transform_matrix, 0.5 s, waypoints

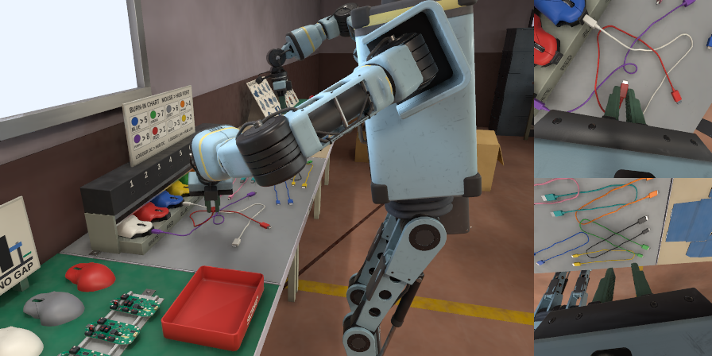R 404 -444 242, -15 -2 -99, 16 -99 0, 30. L 474 178 82, 16 -39 -91, -94 -35 -1, 12. Base. Camera 83 1078 526, 24 -91 -35, -97 -25 -1
right matrix: 0.975 0.160 -0.152 0.404 0.159 -0.987 -0.021 -0.444 -0.153 -0.004 -0.988 0.242; gripper: 0.030
left matrix: 0.318 -0.935 0.157 0.474 -0.848 -0.354 -0.394 0.178 0.424 -0.008 -0.905 0.082; gripper: 0.012
base: 0.000 0.000 0.000

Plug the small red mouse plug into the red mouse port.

right matrix: 0.975 0.161 -0.152 0.404 0.159 -0.987 -0.021 -0.443 -0.153 -0.004 -0.988 0.242
left matrix: 0.857 -0.321 0.404 0.512 -0.292 -0.947 -0.133 0.184 0.425 -0.004 -0.905 0.088; gripper: 0.000
